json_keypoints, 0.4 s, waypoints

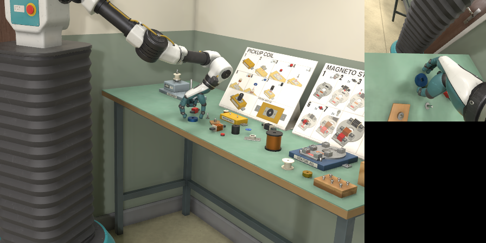R 257 -543 24, -1 1 -100, -30 95 1, 50, tips 15 14 124, 24 80 126, 7 80 126, -10 40 66, -21 39 60. Base. Camera -1481 -1320 569, 86 41 -29, 44 -90 3
{"arm": {"points": [257.4, -543.4, 144.1, 267.4, -576.4, 23.9, 246.2, -509.2, 24.4], "thumb": [15.4, 14.2, 124.1], "index": [24.1, 79.5, 125.6], "middle": [6.6, 79.6, 125.6], "ring": [-9.8, 40.1, 66.0], "little": [-21.5, 39.1, 59.8]}, "base": [0.0, 0.0, 0.000]}

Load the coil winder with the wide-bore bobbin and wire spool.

{"arm": {"points": [257.1, -542.8, 135.0, 264.9, -569.0, 14.9, 248.2, -515.9, 15.1], "thumb": [15.4, 20.1, 124.2], "index": [24.1, 70.0, 125.6], "middle": [6.6, 69.7, 125.6], "ring": [-9.8, 40.2, 66.2], "little": [-20.8, 38.9, 59.4]}, "base": [0.0, -0.1, 0.000]}
